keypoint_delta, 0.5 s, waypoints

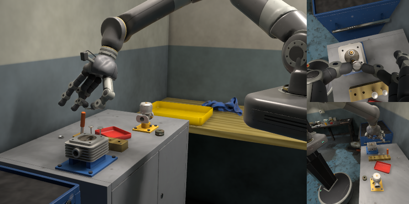R -201 259 1037, -28 87 -41, -78 4 62, 19, tips 0 -24 158, 30 96 176, 0 18 160, -30 102 173. Camera 436, 0 22 97, 100 -2 0

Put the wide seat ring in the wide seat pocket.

R498558466490494496510490472t500504498i500500500m500493497r500500500
